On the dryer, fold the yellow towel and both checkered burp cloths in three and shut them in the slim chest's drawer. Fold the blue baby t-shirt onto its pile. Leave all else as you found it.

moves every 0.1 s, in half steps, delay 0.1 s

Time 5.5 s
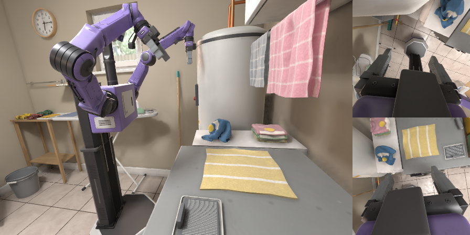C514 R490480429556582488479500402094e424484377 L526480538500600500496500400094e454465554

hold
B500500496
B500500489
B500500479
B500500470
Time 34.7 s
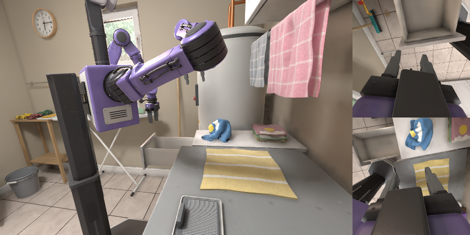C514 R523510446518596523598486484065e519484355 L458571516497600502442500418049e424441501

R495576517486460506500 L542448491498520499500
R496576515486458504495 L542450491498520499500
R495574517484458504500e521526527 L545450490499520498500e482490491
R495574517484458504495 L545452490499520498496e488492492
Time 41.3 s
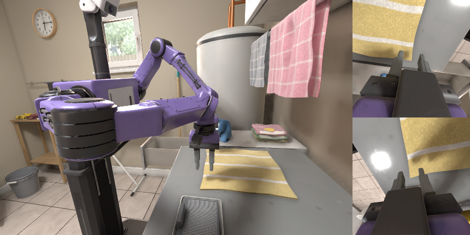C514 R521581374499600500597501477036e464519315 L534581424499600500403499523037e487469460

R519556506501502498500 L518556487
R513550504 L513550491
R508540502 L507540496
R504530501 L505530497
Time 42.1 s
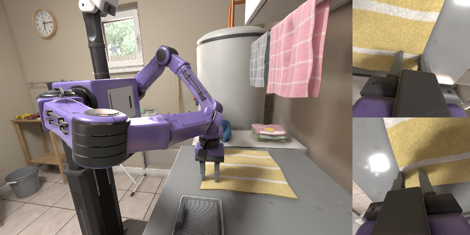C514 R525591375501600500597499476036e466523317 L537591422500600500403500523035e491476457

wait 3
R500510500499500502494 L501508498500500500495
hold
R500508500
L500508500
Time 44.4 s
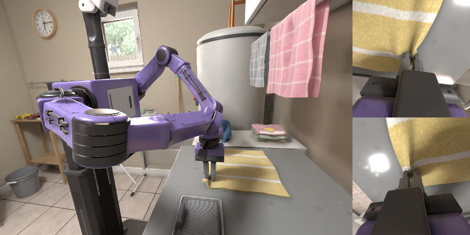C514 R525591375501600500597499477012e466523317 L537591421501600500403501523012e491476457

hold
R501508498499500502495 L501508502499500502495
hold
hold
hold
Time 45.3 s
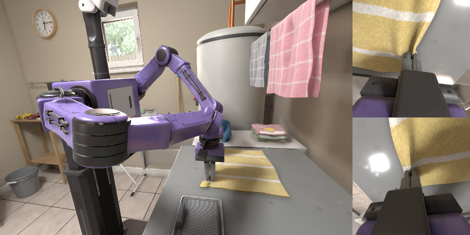C514 R525591375500600500597500477006e466523317 L537591421501600500403501523006e491476457

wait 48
R492498500 L493498504
R483488501e492496491 L481488507
R467476505e484490483 L466476511
R454464509e481486480 L452464513
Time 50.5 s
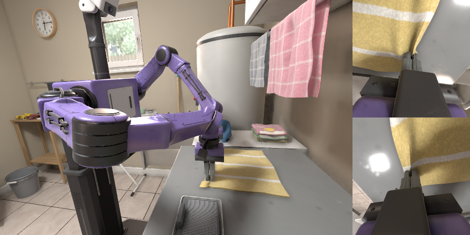C514 R523590376500600500597500477005e465523316 L536590422500600500403500523005e490474457

R437464515 L435464516
R424472519 L423474521
R412486522 L410486522
R403492524e469492472 L405492525
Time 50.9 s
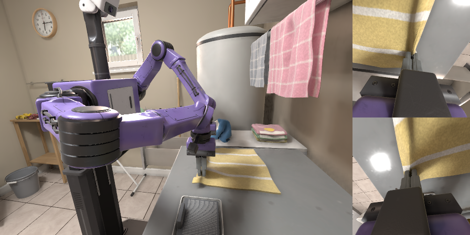C514 R513585378500600500597500477005e462520313 L525585424500600500403500523005e483466459

R402494524 L403494524
R406494523 L407494525
R422494519 L421492521
R442490514 L441490516501500502500
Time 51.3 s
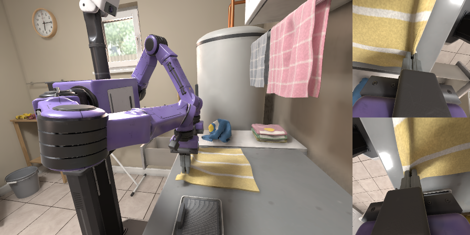C514 R501584381500600500597500477005e458519309 L513584427501600500403501523005e476460460

R466482509502500509500 L466482509501500511500e499486527
R489470503505500518500 L488470505505500520500e520496537
R511452497507500527500 L511454499507500527500e535502545
R529438494508500529500 L529440494508500529500
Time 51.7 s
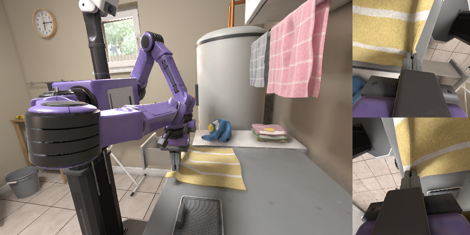C514 R495580382494600502597506476005e457516309 L507580429493600501403493523005e476458464

R538436492507500527500e525474522 L540438493507500527500
R536444492506500523500 L538444492506500523500
R526462495504500516495 L529462494
L516478496
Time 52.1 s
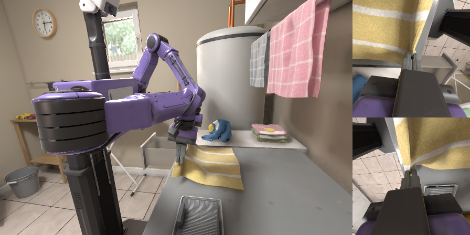C514 R500573381482598504596518477004e460512312 L512573428482598504404481523005e481460469

R507490498
hold
hold
hold
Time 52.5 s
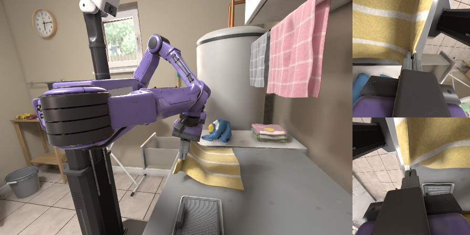C514 R502571381480598505595521477002e461512312 L514571427480598505405479523005e481460469

hold
hold
hold
hold
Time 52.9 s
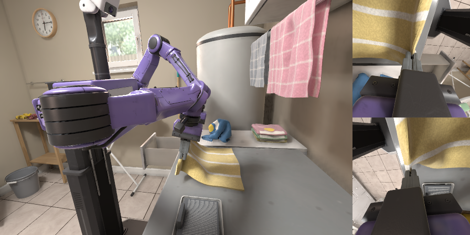C514 R502571381480598505595521477002e461512312 L514571427480598505405479523005e481460469

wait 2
R506496500501500504500 L506494500501500504500
R513490498504500509500 L513490498504500509500
R524484495505500518500 L524484495505500518500
R536480492505500524500 L531482492505500524500
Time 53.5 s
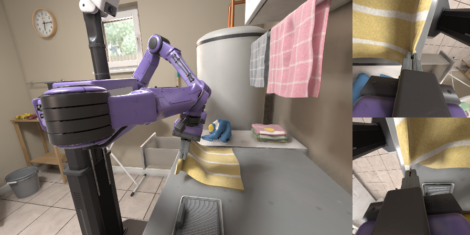C514 R503570381476597506594524477002e462511313 L515569427476597506406476523005e483462469

R543480489507500527500 L538482492506500529500
R545484490506500529500 L540484493508500529500
R543490489508500529500 L540490493508500529500
R543496489508500529500 L538496490508500529500
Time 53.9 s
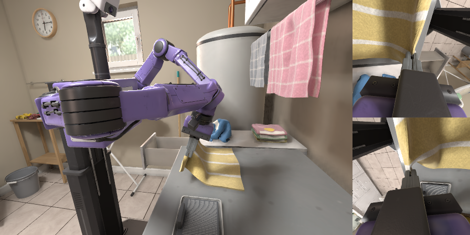C514 R508567379464593509590537478002e467510319 L520567426464593509410463522005e491469468

R541504489508500529500e540510547 L538504490508500529500
R541510489508500529500e543518552 L541512489508500531500
R541520489508500531500 L540520491508500531500
R538526490506500529500 L540528491508500529500
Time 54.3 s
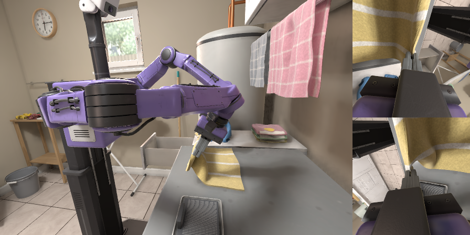C514 R515567378450586512583551480002e473511326 L526567424450586512417449520005e499481465

R534528491505500524500 L534530491507500525500
R526524495505500520500 L527528493505500520500
R516516496 L516520496502500513500
hold
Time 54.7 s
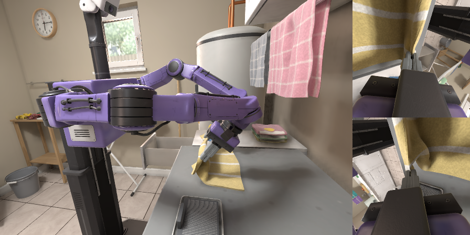C514 R520571376439578515576563482002e478514335 L531572423439578515424437518005e504495461

R502504499 L502504501
hold
hold
R500500500
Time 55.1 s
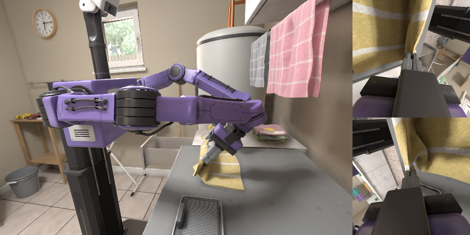C514 R521572376438577515575564482002e479515336 L532572423437577515426436518005e505497461

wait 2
R500506500501500504500 L500506500501500502500
R502514499502500507500 L502514501502502507500
R504526499502500513500 L504526499503502511500
R504534499504500516500 L504534499504502516500
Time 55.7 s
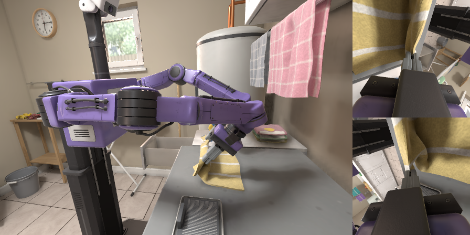C514 R521573376436576516574565482002e480516338 L532573423436575515427434518005e505500460

R502540501504500516500 L502540501504500516500
R498542501504500516500 L498542501504500516500
R493542502503500511500 L493544502503500511500
R489542501502500509500 L489544503502500509500
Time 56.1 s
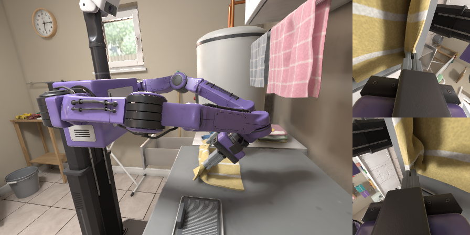C514 R521579376430570517568572484002e482520343 L532579423430570517432428517005e506512458

R487538502 L487538502502500507500
R487532502501500504500 L487530502
L491520504
hold
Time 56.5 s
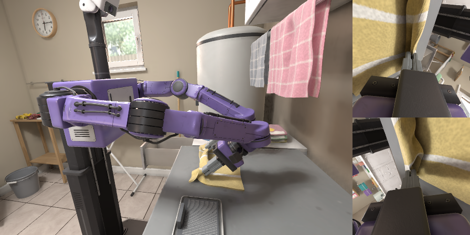C514 R519585377428567517566574484002e482523344 L531585423428567517435426516005e506516457

hold
hold
hold
R498490499 L498490499
R494478500 L496478501501500498500
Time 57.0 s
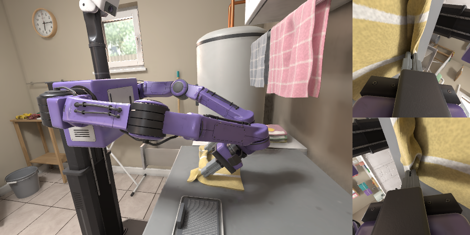C514 R519585377428567518565574484002e482524344 L530586423428567517435426516005e506516458

R489462501499500498500e488476469 L491462504499500496500
R482452503499500496500e488470461 L484450506
R478448504498500493500e480464453 L477446506498500493500
R472450504e480466453 L473448507
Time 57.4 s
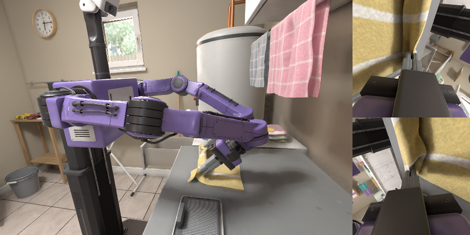C514 R518580377429568517566573484002e480520339 L529581424429568517434427516005e506506460

R469454506500500494500 L470454510498500493500
R465462506499500496500 L466462511498500493500
R458468509498500493500 L458470515498500493500
R449476510498500493500 L452474515498500493500
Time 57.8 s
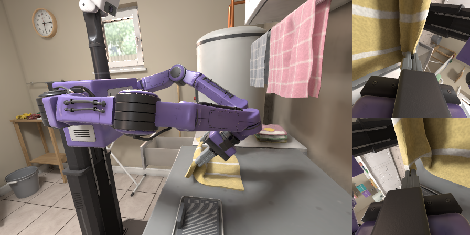C514 R513574378432571517569570483002e477515332 L524574425431571516431430517005e504494463

R444480513498500493500 L447480518498500493500
R442488512 L445488517500500494500
R445500511500500500500e477502466 L447500518501500498500
R449512510501498504500e481512474 L450512515503500505500
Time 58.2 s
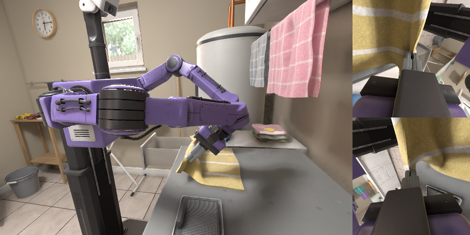C514 R505571380434574516572568482002e472513325 L516571427434574515429432517005e501483466

R458522509502498509500 L459522513
R467526507 L468524509504502509500
R478522504502500507500 L481520509
R487514502501500504500
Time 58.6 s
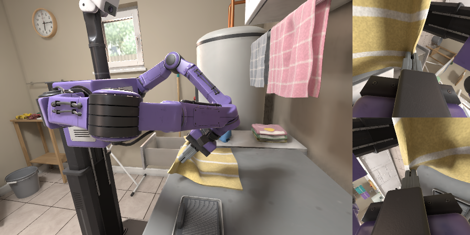C514 R498574381432571516569570483002e471516323 L510574429432571516431430517005e501483467

hold
R498502499 L499504502500500500500
hold
hold
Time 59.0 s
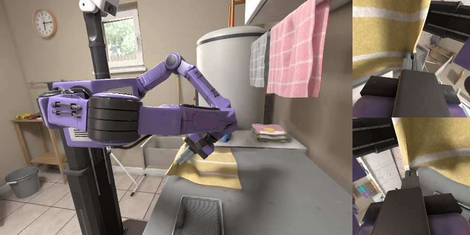C514 R498575381431571517569571483002e471516323 L509575429431571516431429517005e501484467

hold
R498506499501500504500 L499506504501500502500
R496512499500500506500 L497512503502500507500
R496522501502500513500 L497520503505500512500
R496528501504500516500 L497528503506500516500
R496530501505500520500 L497530503507500519500
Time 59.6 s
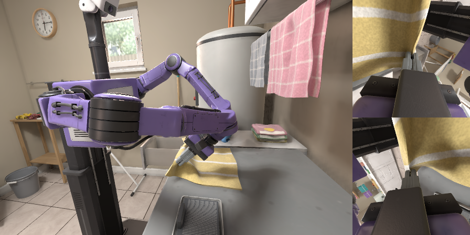C514 R497576382429568518566573484002e472518324 L509576429429568517434427516005e503487466

R496530499505500520500 L497530503507502521500
R499528498505500520500 L499528502505502520500
R503526497503498518500 L504526501505502518500
R512522495504498516500 L511522499504500516500
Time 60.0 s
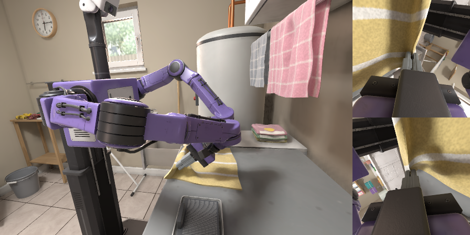C514 R497580382423560519559580486002e474521327 L508581429422560519442420515005e505495464

R520520495502498513500 L520520497504500514500
R523516494503500511500 L524516497
R523514494502500509500 L522514496502500507500
L515508498503500505500
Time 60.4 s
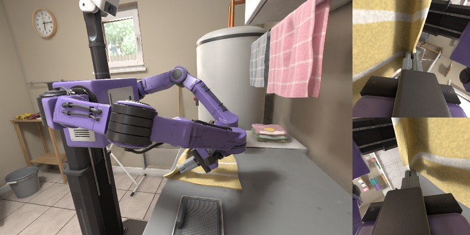C514 R499583381419555520553584487002e477522332 L511583428418555519447416513005e507503463

hold
L504502501
hold
R501500498
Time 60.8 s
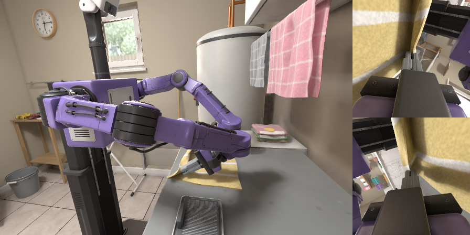C514 R501584381418553520552585487002e477523334 L512584428418553520448415512005e507505462

hold
hold
R505498497 L506498500
R509494496 L511496499
R518492495 L520492497
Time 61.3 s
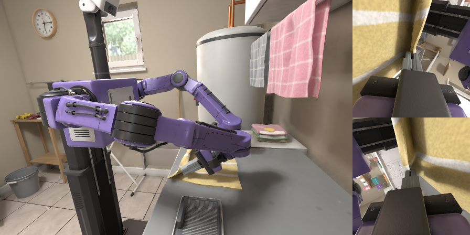C514 R501584380418553520552585487002e478523334 L513584428418553520448415512005e507506462

R525490493 L526490495
R530490490 L531490492
R532492491 L533494493
R534496491 L533498493499502498500
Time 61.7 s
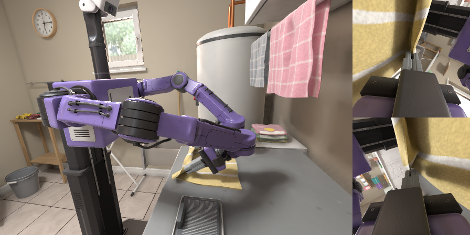C514 R506582379418553520552585487002e479522337 L518582427417553520448415512005e507509461

R534500491499500498500 L535500494
R536504492499500496500 L535504494499502496500
R534506489 L535506494499500496500
R530508490499498496500 L531510494499500496500
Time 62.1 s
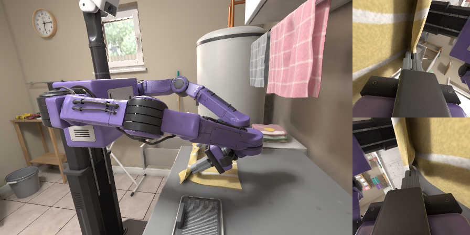C514 R511582378419554520553584487002e481522342 L522582426418554520447416513005e507514459

R525508493e512500531 L524510495
Re507498525 L517508499
R509504498499500498500
hold
